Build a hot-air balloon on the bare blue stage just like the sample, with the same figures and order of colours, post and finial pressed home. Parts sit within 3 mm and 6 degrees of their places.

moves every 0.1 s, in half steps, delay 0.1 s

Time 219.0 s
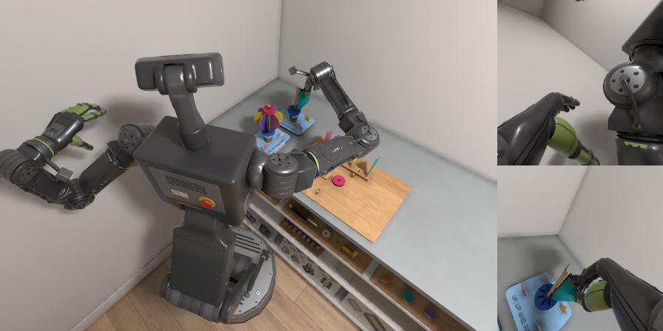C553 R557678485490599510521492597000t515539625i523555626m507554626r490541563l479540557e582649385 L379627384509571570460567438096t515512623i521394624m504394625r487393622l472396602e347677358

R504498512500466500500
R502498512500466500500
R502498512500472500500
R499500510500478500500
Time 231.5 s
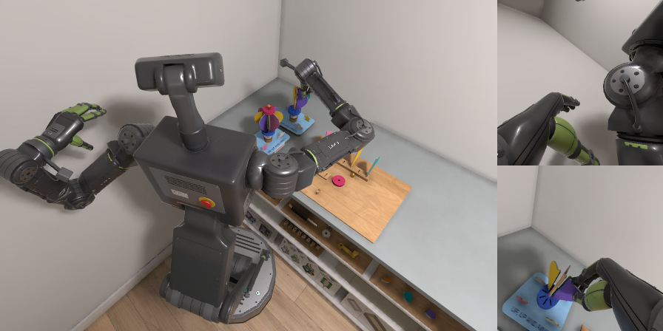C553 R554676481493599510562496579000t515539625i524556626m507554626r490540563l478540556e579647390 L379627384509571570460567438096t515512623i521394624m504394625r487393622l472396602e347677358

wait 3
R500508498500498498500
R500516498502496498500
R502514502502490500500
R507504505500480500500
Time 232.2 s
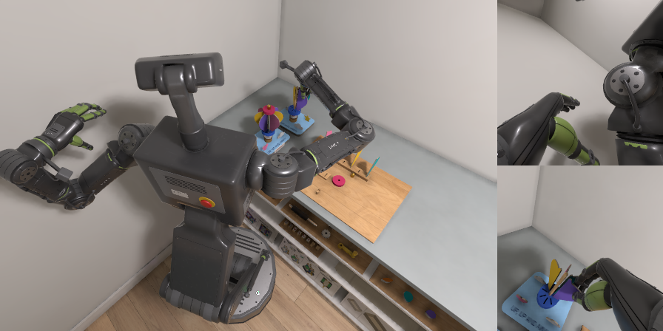C553 R554677480493599511560495580000t515539625i524556626m507554626r490540563l478540556e579647390 L379627384509571570460567438096t515512623i521394624m504394625r487393622l472396602e347677358

R507498509500472500500
R508498511500468500500
R510500511500466500500
R508500511500466500500
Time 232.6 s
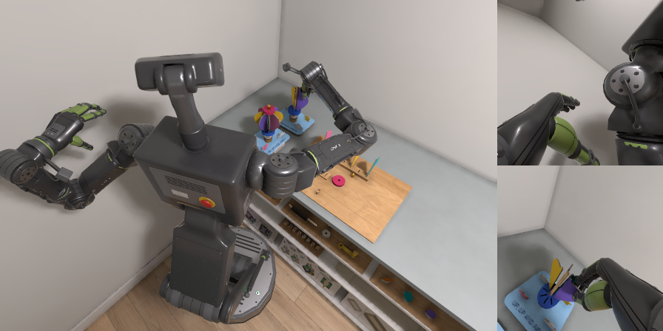C553 R555678482491599509544495589000t515539625i524556626m507554626r490540563l478540556e581648388 L379627384509571570460567438096t515512623i521394624m504394625r487393622l472396602e347677358

R506498511502464500500
R506498511502464500500
R506500511500466500500
R502500514500466500500
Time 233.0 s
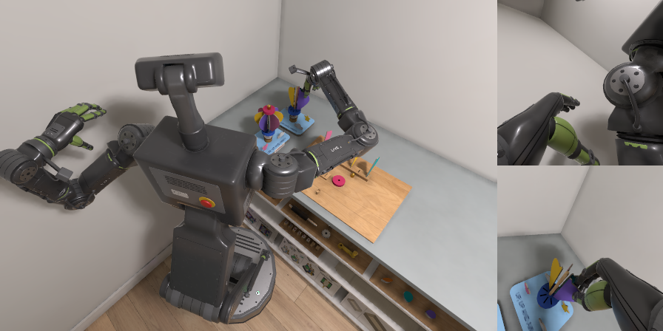C553 R556678485489599507519495598000t515539625i524556626m507554626r490540563l478540556e581648387 L379627384509571570460567438096t515512623i521394624m504394625r487393622l472396602e347677358

R502498514502466500500
R502498512502466500500
R501500510500472500500
R499498508500478500500
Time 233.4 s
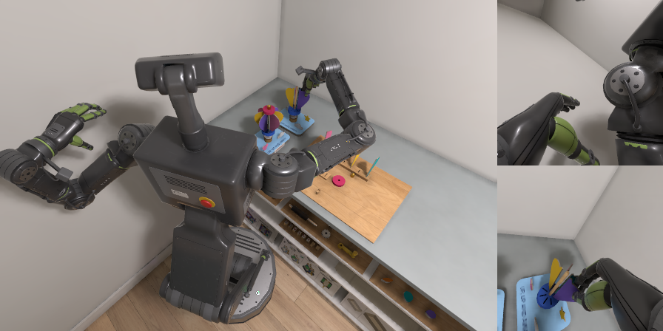C553 R557678487487599504494495600000t515539625i524556626m507554626r490540563l478540556e579649389 L379627384509571570460567438096t515512623i521394624m504394625r487393622l472396602e347677358

R501498504500488498500
Rt499503498
R500500498500500500500
hold
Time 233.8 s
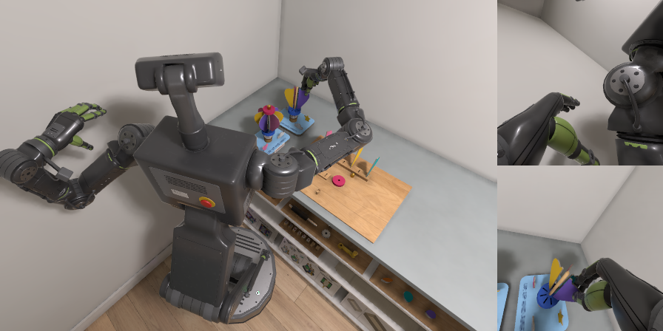C553 R557678489488599503484495599000t515539625i524556626m507554626r490540563l478540556e578648391 L379627384509571570460567438096t515512623i521394624m504394625r487393622l472396602e347677358

R502498500
Re502492500
hold
hold
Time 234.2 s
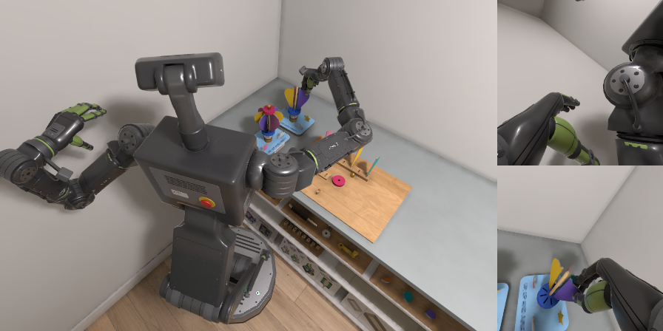C553 R556678489487599503484495599000t515539624i524555626m507554626r490540563l478540556e578648391 L379627384509571570460567437096t515512623i521394624m504394625r487393622l472396602e347677358

Rt500502500i500499500m500499500
Rt500501500i500499500m500499500
Rt500498500i500502500m500502500
Rt500496500i500505500m500505500
Rt500496500i500505500
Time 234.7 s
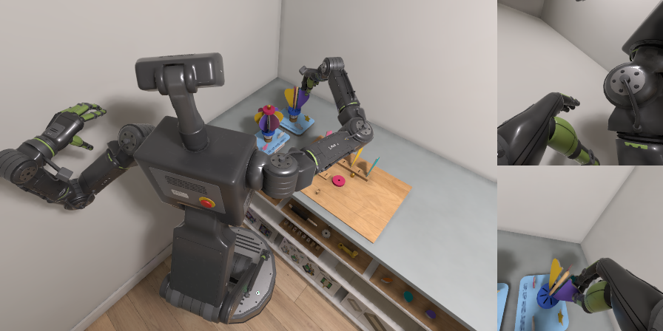C553 R557678489487599503484495599003t515537624i524556626m507555626r490540563l478540556e578648391 L379627384509571570460567438096t515512623i521394624m504394625r487393622l472396602e346677358

Rt500498500m500505500r500500501l500500501
Rt500499500r500500502l500500502
hold
Rr500500502
Rl501500501
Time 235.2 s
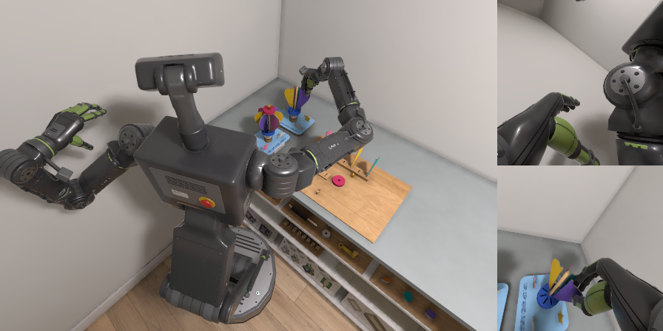C553 R557678489487599503484495599011t515534624i524560626m507560626r490540565l478540558e578648391 L379627384509571570460567438096t515512623i521394624m504394625r487393622l472396602e346677358

Rm499499499
Rr500500501
Ri500499500l500499501
R502486498
R506460497
R513442488500496500500
R523442473498492500500
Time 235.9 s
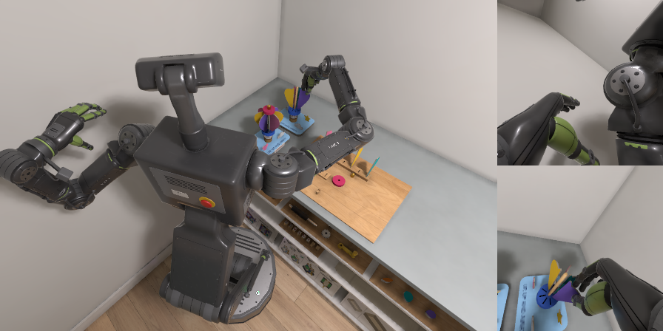C553 R557674488487599503484495599010t515534624i524559626m506559625r490540566l478539560e578646391 L379627384509571570460567438096t515512623i521394624m504394625r487393622l472396602e346677358

R538460450498488502500
R551492428498482502500
R557516416498478502500
R559524411496478503500
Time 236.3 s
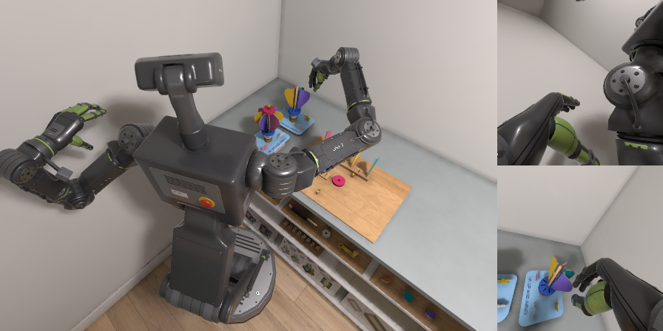C553 R564667479487599501475496597010t515534624i524559626m506559625r490540566l478539560e583644385 L379627384509571570460567437096t515512623i521394624m504394625r487393622l472396602e346677358

R559524411496476503500
R557522412496476503500e523506434
R557522412496476503500e520502437
R557522414496476503500e516498441
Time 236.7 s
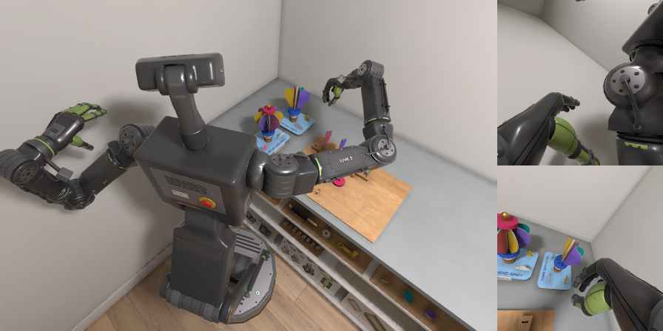C553 R577672459485599497459497591010t515534624i524559626m506559625r490540566l478539560e589647370 L379627384509571570460567438096t515512623i521394624m504394625r487393622l472396602e347677358

R557522414496478503500
R557522414496478501500
R557522414494476501500
R557522414494476501500
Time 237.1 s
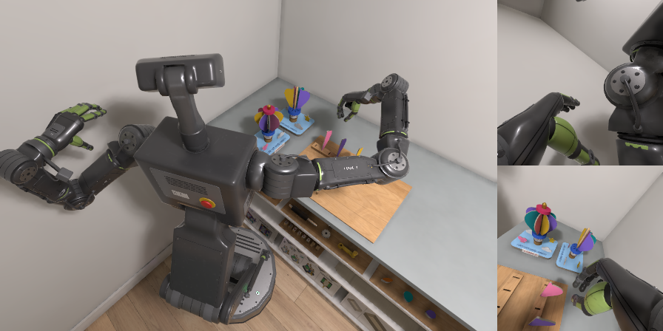C553 R590676440485599492444498583010t515534624i524559626m506559625r490540566l478539560e592647357 L379627384509571570460567438096t515512623i521394624m504394625r487393622l472396602e346677358

R555524416496478501500
R552528420496478501500
R540538438496482501500
R522552467496490501500
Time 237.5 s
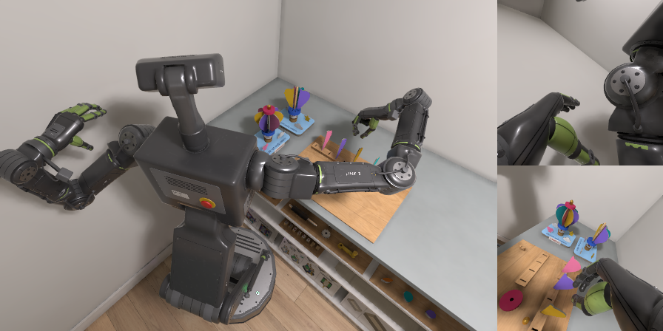C553 R602682421486598487431499572010t515534624i524559626m506559625r490540566l478539560e593647349 L379627384509571570460567438096t515512623i521394624m504394625r487393622l472396602e346677358

R507556491
R500550502
R499532504
R500514502
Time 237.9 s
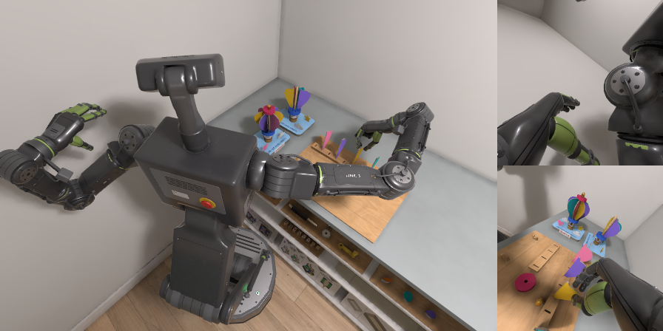C553 R605693417486598485427500569010t515534624i524559626m506559625r490540566l478539560e593649348 L379627384509571570460567438096t515512623i521394624m504394625r487393622l472396602e346677358

hold
R498498500500500500500
R498498502
hold
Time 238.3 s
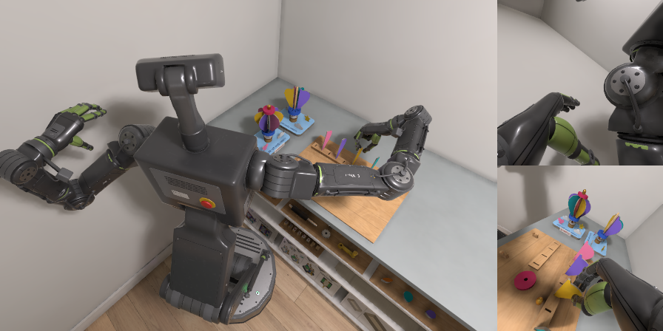C553 R605695417486598485427500569010t515534624i524559626m506559625r490540566l478539560e593650348 L379627383509571570460567438096t515512623i521394624m504394625r487393622l472396602e346677358

hold
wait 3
R496498503
hold
hold
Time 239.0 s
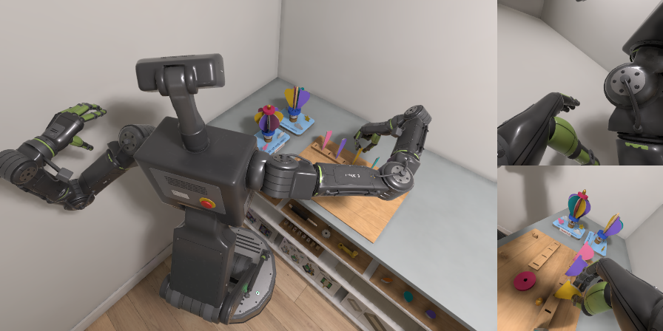C553 R605695417486598485427500569010t515534624i524559626m506559625r490540566l478539560e593650348 L379627384509571570460567438096t515512623i521394624m504394625r487393622l472396602e346677358

hold
Rt500505500i500494499m500496500
hold
Rt500505500i500494500m500496500
Rt500505500i500496500m500496500
R498488502t500500499i499501500m500496500
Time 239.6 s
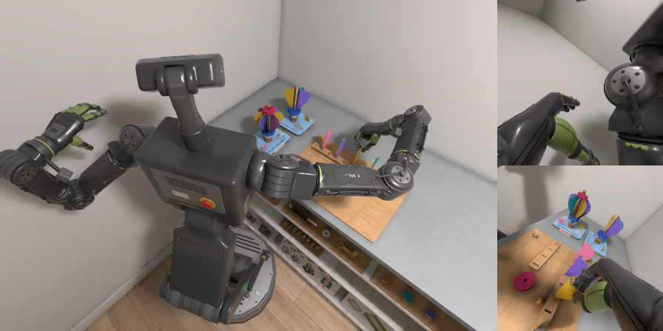C553 R605695417486598485427500569002t515538625i524554625m506556625r490540566l478539560e593650348 L379627384509571570460567438096t515512623i521394624m504394625r487393622l472396602e346677358

R498468502t500503499i499498499m501500500
R498442502t500505498i499497499m500500499r500500499l501501499
R494420503500502500500r500500498l501501498e504470501
R481418507500512500500r500500497e502472484
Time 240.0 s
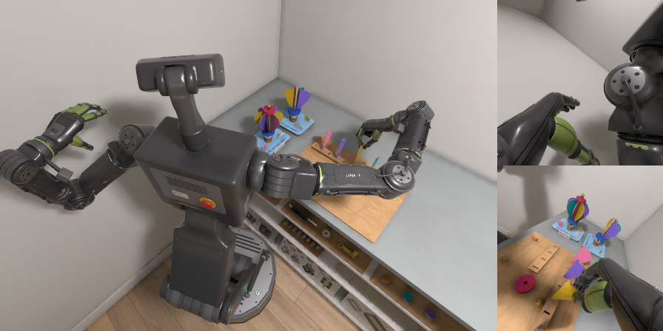C553 R605688417486598485427500569001t515539624i524554626m507555625r490540566l479539560e593648348 L379627384509571570460567438096t515512623i521394624m504394625r487393622l472396602e346677358

R459434512502526500500t501504499m500498499l500500498
R444454516502534500500
R438464517502536500500
R438470521502538500500
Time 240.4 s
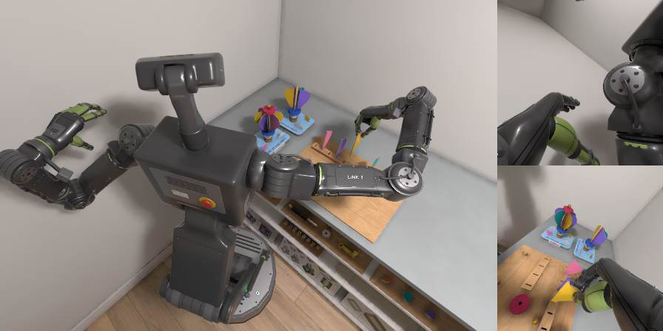C553 R598674419485598488440500580000t515539624i524553626m506555625r490540563l479539557e594643341 L379627384509571570460567438096t515512623i521394624m504394625r487393622l472396602e347677358

R440474522502538500500
R443478526504538499500
R446480532504538501500
R451486537502538502500
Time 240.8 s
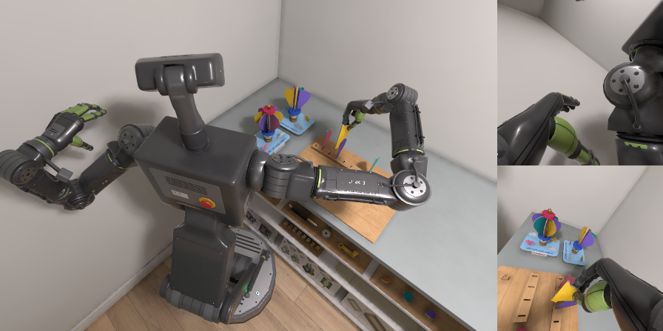C553 R585669423484598495464499593000t515539624i524553626m506555625r490540563l479539557e593640334 L379627383509571570460567438096t515512623i521394624m504394625r487393622l472396602e347677358

R454492547502540500500
R457496554502540498500
R457498556502538500500
R461500558502538500500
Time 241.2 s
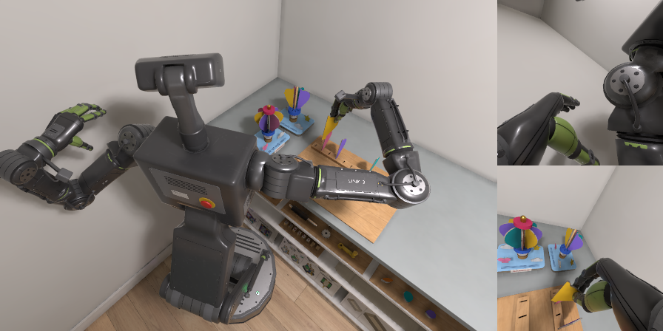C553 R574667433484599501492498600000t515539624i524553626m506555625r490540563l479539557e593641337 L379627383509571570460567438096t515512623i521394624m504394625r487393622l472396602e347677358

R466500559502538498500
R472498560502538498500e498510571
R480498563500538498500e494506577
R489498566500540498500
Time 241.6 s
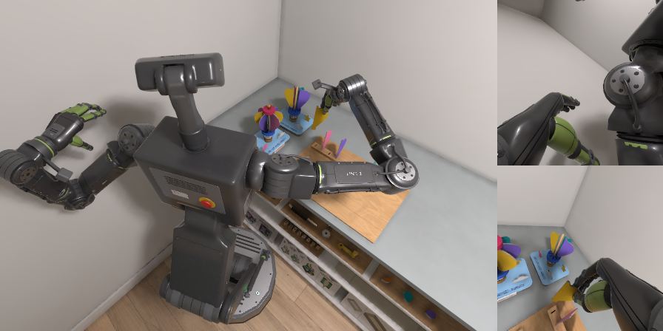C553 R567667445486599506520497598000t515539624i524553626m506555625r490540563l479539557e593644350 L379627384509571570460567438096t515512623i521394624m504394625r487393622l472396602e347677358

R495500567500540498500
R497500567502538498500
R497500569502538498500
R489506570500534498500
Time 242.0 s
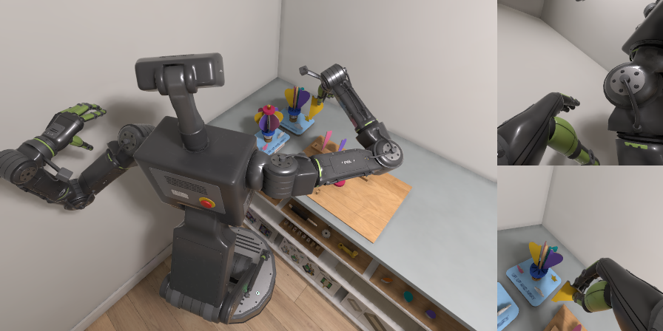C553 R565667460490599510547496588000t515539624i524553626m506555625r490540563l479539557e590646368 L379627384509571570460567438096t515512623i521394624m504394625r487393622l472396602e347677358

R473514570500526498500
R462522562500516498500
R460524550
R472518530
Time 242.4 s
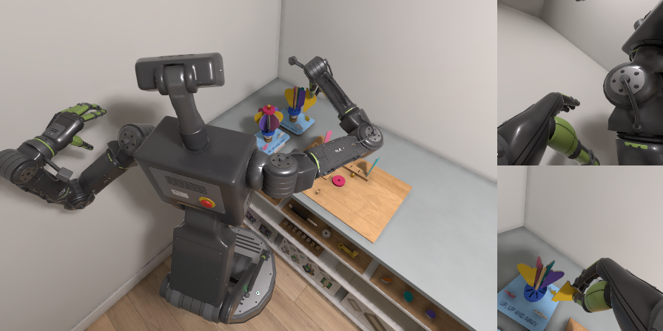C553 R560670474494599511564495577000t515539624i524553626m506555625r490540563l479539557e582647385 L379627384509571570460567438096t515512623i521394624m504394625r487393622l472396602e347677358

R487508512
hold
hold
hold
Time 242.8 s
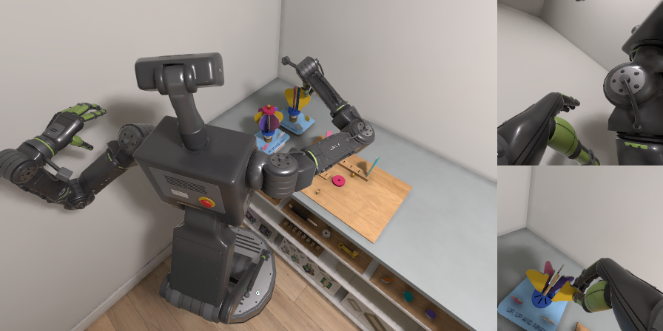C553 R556672478494599511564495577000t515539624i524553626m506555625r490540563l479539557e579648389 L379627384509571570460567438096t515512623i521394624m504394625r487393622l472396602e347677358

hold
hold
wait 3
R504500497
hold
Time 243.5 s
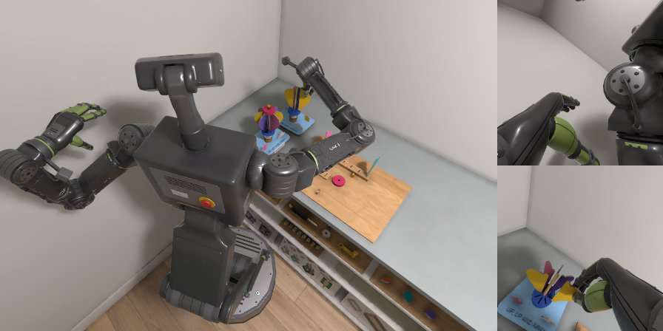C553 R556672478494599511564495577000t515539624i524553626m506555625r490540563l479539557e579648389 L379627384509571570460567438096t515512623i521394624m504394625r487393622l472396602e347677358

hold
hold
R496502503502508502500e497494506
R493506507502516502500
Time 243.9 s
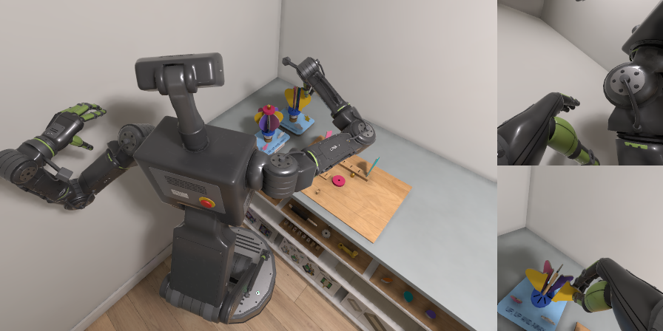C553 R557672478494599512565495576000t515539624i524553626m506555625r490540563l479539557e580648389 L379627384509571570460567438096t515512623i521394624m504394625r487393622l472396602e347677358

R491506509504518501500
R493506507505518503500
R497504505
R500500502500504500500
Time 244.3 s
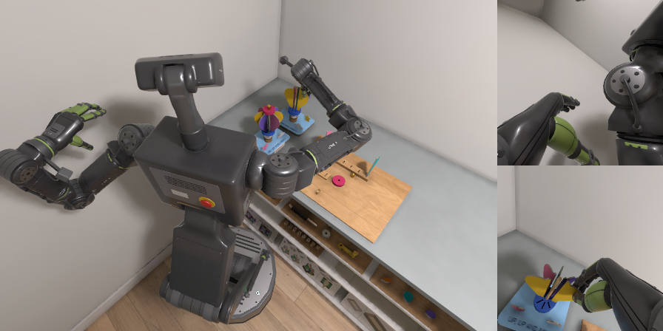C553 R555674480494599515574494567000t515539624i524553626m506555625r490540563l479539557e578648392 L379627384509571570460567437096t515512623i521394624m504394625r487393622l472396602e346677358

hold
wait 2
R500500500
R500500502
R500502502
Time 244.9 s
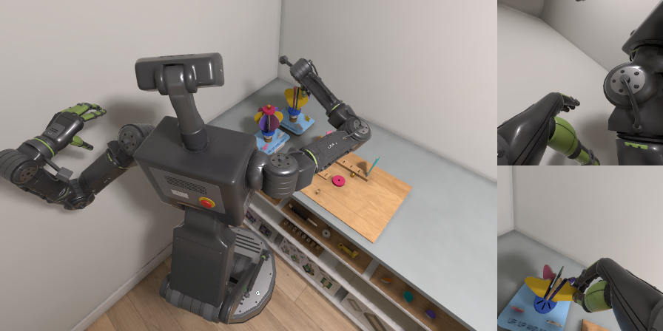C553 R555674480494599515574494567000t515539624i524553626m506555625r490540563l479539557e577648392 L379627384509571570460567438096t515512623i521394624m504394625r487393622l472396602e346677358

R500502502
R500502502
R502502500
R502504498
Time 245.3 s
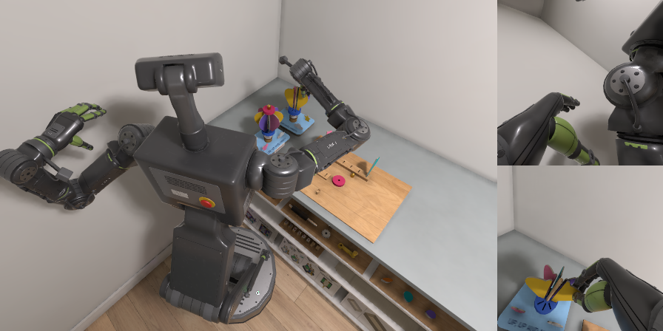C553 R555674480494599515574494567000t515539624i524553626m506555625r490540563l479539557e577649393 L379627384509571570460567438096t515512623i521394624m504394625r487393622l472396602e346677358

R500508498
R500506500498502500500
hold
hold
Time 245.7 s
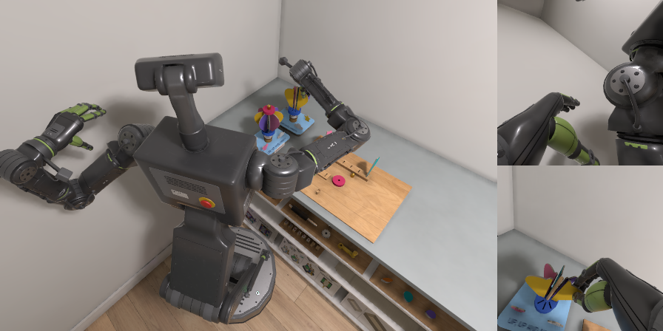C553 R554675480494599515575494566000t515539624i524553626m506555625r490540563l479539557e577649393 L379627384509571570460567438096t515512623i521394624m504394625r487393622l472396602e346677358

hold
hold
R500498500498498500500
R500496500498496500500
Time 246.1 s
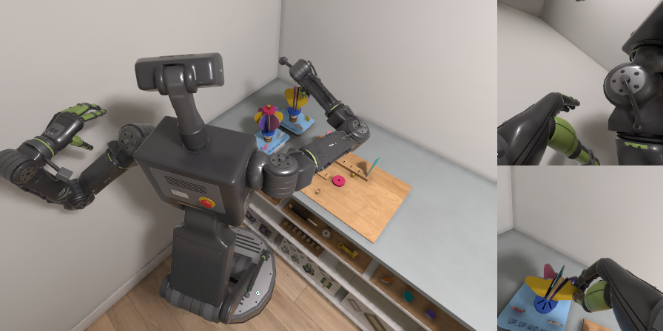C553 R554675480495599514575495566000t515540624i524553625m506555625r490540563l479539557e577649393 L379627384509571570460567438096t515512623i521394624m504394625r487393622l472396602e346677358

R500494500
hold
hold
hold
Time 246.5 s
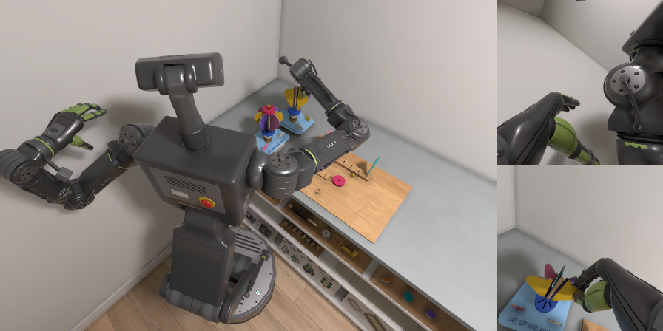C553 R554675480494599513574495567000t515539624i524553626m506555625r490540563l479539557e577649393 L379627384509571570460567438096t515512623i521394624m504394625r487393622l472396602e346677358

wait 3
R500500502
R502502502
hold
R502504500
R502504500
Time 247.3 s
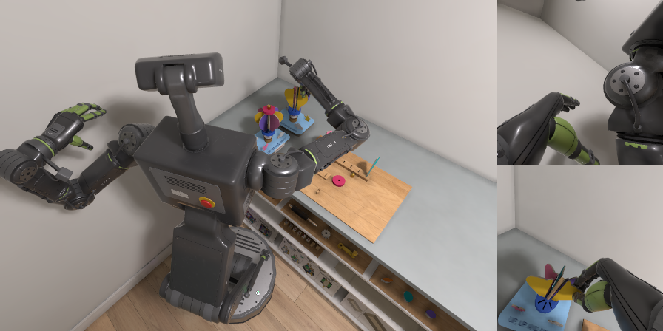C553 R554675481494599513574495567000t515539624i524553626m506555625r490540563l479539557e577649393 L379627384509571570460567438096t515512623i521394624m504394625r487393622l472396602e346677358

R502506498
hold
hold
hold
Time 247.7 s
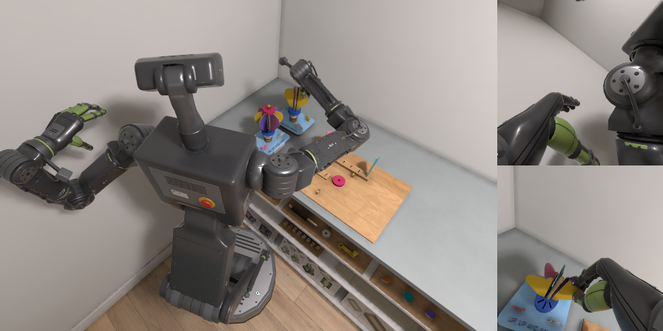C553 R554676480494599513574495567000t515539624i524553626m506555625r490540563l479539557e577649393 L379627384509571570460567438096t515512623i521394624m504394625r487393622l472396602e346677358

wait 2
R500498500
R500494500
R500494500
R500494498
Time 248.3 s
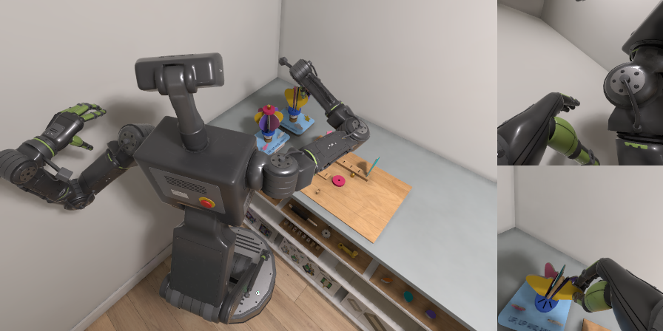C553 R554676480494599513574495567000t515539624i524553626m506555625r490540563l479539557e577649393 L379627384509571570460567438096t515512623i521394624m504394625r487393622l472396602e346677358

hold
hold
hold
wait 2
R500500500498498500500
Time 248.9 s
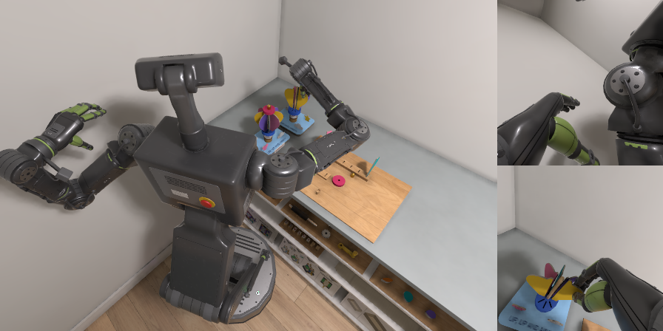C553 R554675480494599513574495567000t515539624i524553626m506555625r490540563l479539557e577649393 L379627384509571570460567438096t515512623i521394624m504394625r487393622l472396602e346677358

R500502502498498498500
R500502502498500498500
R502502500
R502502500
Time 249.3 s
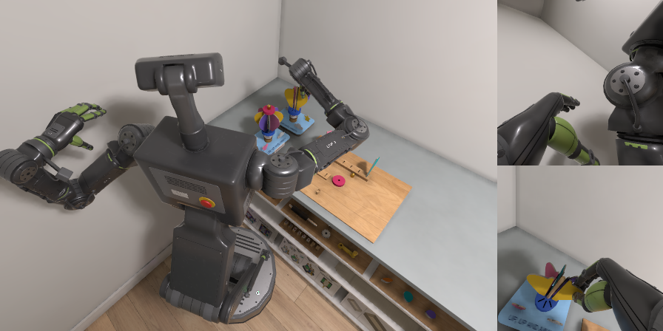C553 R554676480495599512573496568000t515539624i524553626m506555625r490540563l479539557e576649394 L379627384509571570460567438096t515512623i521394624m504394625r487393622l472396602e346677358

R502504500
R502506500
hold
R502502498
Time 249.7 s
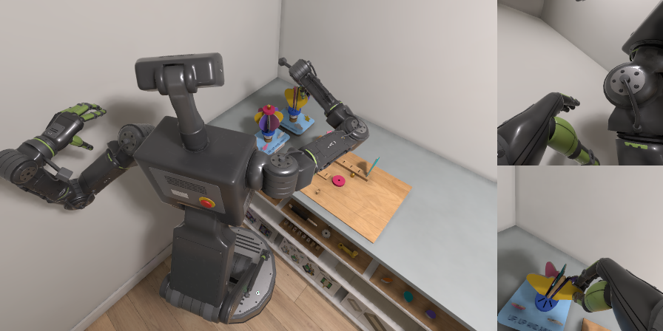C553 R554677480495599512573496568000t515539624i524553626m506555625r490540563l479539557e576649393 L379627384509571570460567438096t515512623i521394624m504394625r487393622l472396602e346677358

hold
hold
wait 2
R502508500
R502516500502498502500
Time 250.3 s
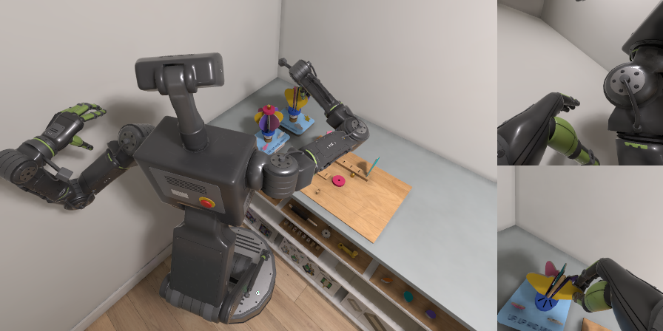C553 R554677480495599512573496568000t515539624i524553626m506555625r490540563l479539557e576649393 L379627384509571570460567438096t515512623i521394624m504394625r487393622l472396602e346677358

R504514501502490502500
R507504505500482500500
R507500509500474500500
R508500511500468500500
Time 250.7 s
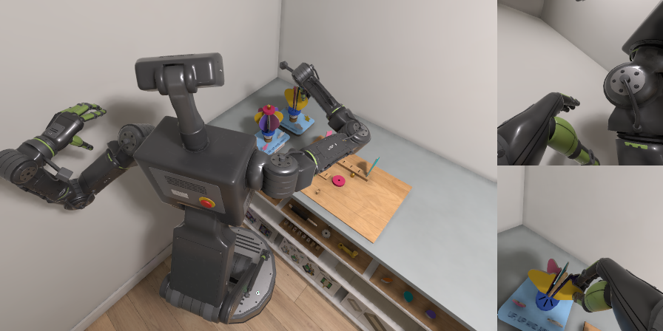C553 R555679481493599512567496574000t515539624i524553626m506555625r490540563l479539557e577651391 L379627384509571570460567438096t515512623i521394624m504394625r487393622l472396602e346677358

R508500511500466500500
R508498511500464500500
R508498511502466500500e509494489
R506498513502466500500e507494491
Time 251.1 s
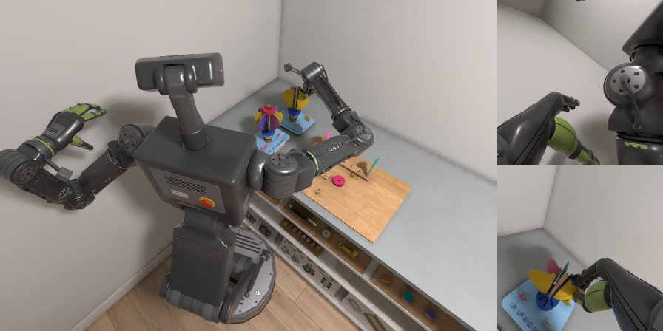C553 R556679483490599509545496589000t515539624i524553626m506555625r490540563l479539557e579651389 L379627384509571570460567438096t515512623i521394624m504394625r487393622l472396602e346677358

R506498513500466500500e503496495
R504500512500464500500
R502498512502464500500
R502498514502466500500
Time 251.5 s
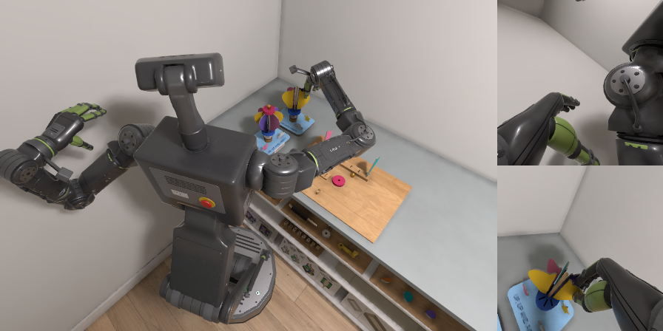C553 R557680486488599507520496598000t515539624i524553626m506555625r490540563l479539557e580650388 L379627384509571570460567438096t515512623i521394624m504394625r487393622l472396602e346677358

R502500512500472500500
R499498508500478500500
R501498504500488500500
hold
